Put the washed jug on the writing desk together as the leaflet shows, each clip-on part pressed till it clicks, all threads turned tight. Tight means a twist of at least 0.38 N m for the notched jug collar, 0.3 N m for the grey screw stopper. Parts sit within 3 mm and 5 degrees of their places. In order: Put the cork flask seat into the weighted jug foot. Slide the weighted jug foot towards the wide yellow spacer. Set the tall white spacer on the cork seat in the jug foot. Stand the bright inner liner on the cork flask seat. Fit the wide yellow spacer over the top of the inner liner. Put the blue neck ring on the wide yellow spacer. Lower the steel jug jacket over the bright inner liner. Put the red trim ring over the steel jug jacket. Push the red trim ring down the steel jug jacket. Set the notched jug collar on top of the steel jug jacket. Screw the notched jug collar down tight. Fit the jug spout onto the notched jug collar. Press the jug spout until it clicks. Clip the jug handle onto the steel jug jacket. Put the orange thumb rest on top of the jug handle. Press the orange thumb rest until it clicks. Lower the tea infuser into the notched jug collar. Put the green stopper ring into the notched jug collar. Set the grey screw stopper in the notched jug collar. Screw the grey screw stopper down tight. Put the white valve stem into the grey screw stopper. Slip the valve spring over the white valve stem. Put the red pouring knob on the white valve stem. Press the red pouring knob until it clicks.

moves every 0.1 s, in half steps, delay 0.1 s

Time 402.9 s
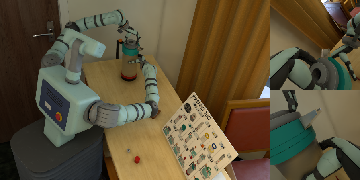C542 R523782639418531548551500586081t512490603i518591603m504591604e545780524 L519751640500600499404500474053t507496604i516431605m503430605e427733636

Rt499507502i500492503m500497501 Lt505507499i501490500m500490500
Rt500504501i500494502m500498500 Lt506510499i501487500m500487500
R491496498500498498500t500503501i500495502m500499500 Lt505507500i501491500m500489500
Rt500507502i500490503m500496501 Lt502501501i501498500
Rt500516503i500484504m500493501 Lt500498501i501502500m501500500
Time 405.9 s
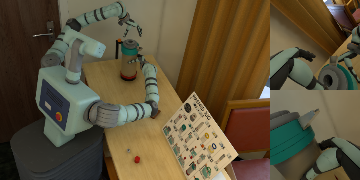C542 R522781638418532547550500587081t513491603i518590604m503590605e545780524 L519738640500600500404500473081t513511603i520411604m505411605e429726634

R495498497t500509503i500490503m500495501
R497498496t500501500i500499501m500499500
Rt500499499i500501500m500501500
R496496499t501498499i500501499m500502499
Rt501498499i500501499m500502499
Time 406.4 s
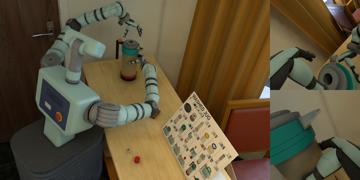C542 R522782639418532547550500587081t512489603i518593603m503591604e545780524 L519738640500600500404500473081t513511603i520411604m505410605e429726634

R497496496t501497499i500502498m500503498
R512494487t500492495i500508494m500507495
R528490476t499488493i501515488m500512492
R548488466t497485490i501517486m500516489
R560486462t500488491i500511491
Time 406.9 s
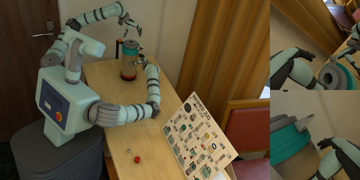C542 R527781636418532547550500587081t513479597i518602596m503601598e546780522 L518738640500600500404500473081t513511603i520411604m505410605e429726634

R550488465
R535488473500500498500t501496496
R524480467496502493500
R517470454491504485500
R520460435485506478500t500499499
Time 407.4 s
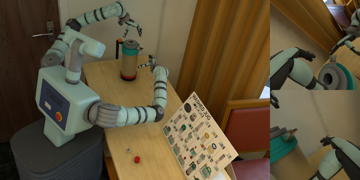C542 R539776625421538547551500586081t512469590i518610590m503610591e554776512 L519739640500600499404500473081t513511603i520411604m505410605e429726634

R522450418482506473500
R523444412482506471500
R525444411482506471500
R523442412480506473500
R523440412480506473500
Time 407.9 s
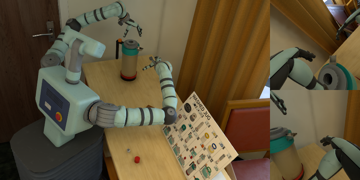C542 R546765604436563544557499582081t512468589i518610590m503610591e564761496 L519738640500600500404500473081t513511603i520411604m505410605e429726634

R523442412480506473500 L498496498
R524440414478506474500
R522438414478506474500
R522440414478506474500
R522440414478506474500
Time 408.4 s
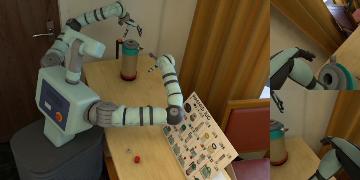C542 R554750580457584535562499578081t512468589i518610590m503610591e566742478 L519738640500600500404500473081t513511603i520411604m505410605e429726634

R522440414476506474500
R520438414477506476500
R520438416477506476500
R522438416476506474500
R520440418475506475500
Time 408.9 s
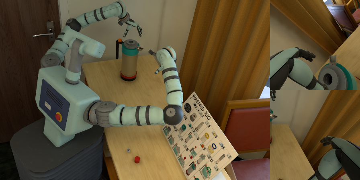C542 R562734554484597516568499573081t512468589i518610590m503610591e560725463 L519738640500600500404500473081t513511603i520411604m505410605e429726634

R518444425477506478500
R515450434480506480500
R512462449483506485500
R507474466490502492500
R503486483495500497500
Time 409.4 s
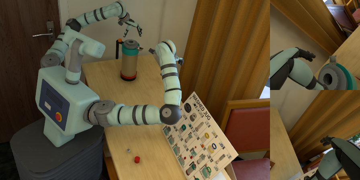C542 R567723538499600502571499570081t512468589i518610590m503610591e557719458 L519738640500600500404500473081t513511603i520411604m505410605e429726634

hold
hold
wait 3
R496496501
hold
hold
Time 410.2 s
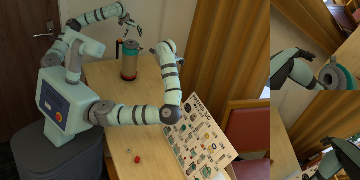C542 R567722537500600500571500570081t512468589i518610590m503610591e556719458 L519738640500600500404500473081t513511603i520411604m505410605e429726634

hold
B499500496
B497500485
B495501471
B492502457
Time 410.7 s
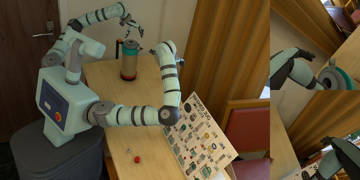C542 R567723533500600500573500568081t512468589i518610590m503610591e555719455 L522739637500600499403500476081t513511603i520411604m505410605e432726633

B490502445
B489502436
B488503431
B487503430
B488503434
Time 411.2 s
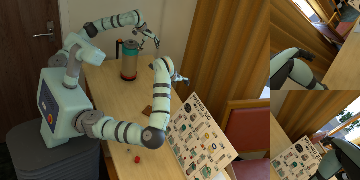C542 R565723497500600500587500549081t512468589i518610590m503610591e537719426 L545738608500600500400500499081t513511603i520411604m505410605e455726627

B490502441
B492502451
B494501464
B496501479
hold
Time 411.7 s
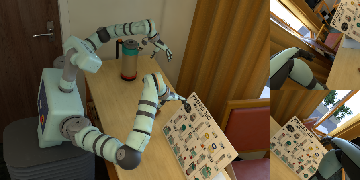C542 R558722469500600500595500532081t512468589i518610590m503610591e514719403 L559738582500600500402500517081t513511603i520411604m505410605e475726616

hold
hold
hold
hold
L495506495t500498501i500502501m500502500
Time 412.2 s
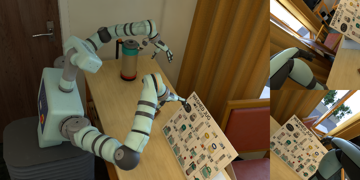C542 R557722469500600500595500532081t512468589i518610590m503610591e513719402 L559738582500600500402500518081t513511603i520411604m505410605e476726616

L496518491t500493501i500507501m500507500
L498540480500498500500t500489501i500512501m500512500
L498560470500492500500t500488501i500512500m500512500
L497576464500488500500i500511500m500512500
L496586458500486500500t500494499i500511500m500512500
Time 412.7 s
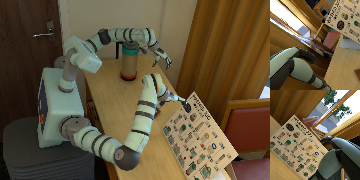C542 R557722469500600500595500532081t512468589i518610590m503610591e513719402 L559750576500600500401500514063t513499606i520424605m505423605e477730617

L495588456500484500500t500496498i500512500m500512500
L495588456500480500500t500493499i500511500m500512500
L495590456500478498500t500489500i500505500m500505500
L495590456500476498500t500488500i500506500m500505500
L496590458500474500500t500496500i500501500m500501500
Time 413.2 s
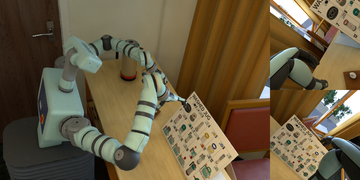C542 R557722468500600500595500532081t512468589i518610590m503610591e513719402 L559776564500600500400500495037t513488605i520438606m505438605e480739615

L494590460500472500500t501491498i499508498m500507498
L495582466500472500500t500499500i500502500m500502500
L495574475500474500500t500496500
L495556487500484498500t501488498i500505499m500505499
L497536495500492498500t500499500i500499500m500500501
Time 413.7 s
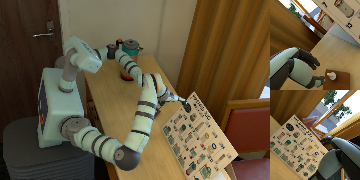C542 R557723468500600500595500532081t512468589i518610590m503610591e513719402 L558800555500600500405500470022t513478604i520444605m505443605e489750607

L496518501t499501500m500499500
hold
hold
Lt500501501
L498496500
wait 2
L498496502
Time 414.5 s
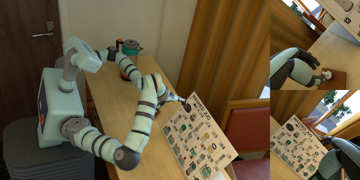C542 R557722468500600500595500532081t512468589i518610590m503610591e513719402 L558803555500600500405500469025t513479605i520442605m505442605e489751606

hold
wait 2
L498508500t500494500i500505500m500504500
L496518501498500500500
L496522501t500494500i500505500m500504500
L498518500t500494500i500505500m500504500
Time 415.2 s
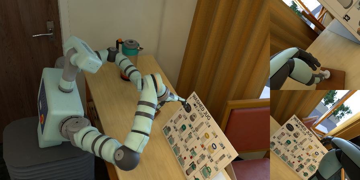C542 R557722468500600500595500532081t512468589i518610590m503610591e513719402 L558806555500600499405500469016t513475605i520446605m505445605e489753606

L498508500t500495500i500505500m500504500
Lt500494500i500505500m500504500
L496498501t500494500i500505500m500505500
Lt500494500i500505500m500505500
Li500506499m500505500
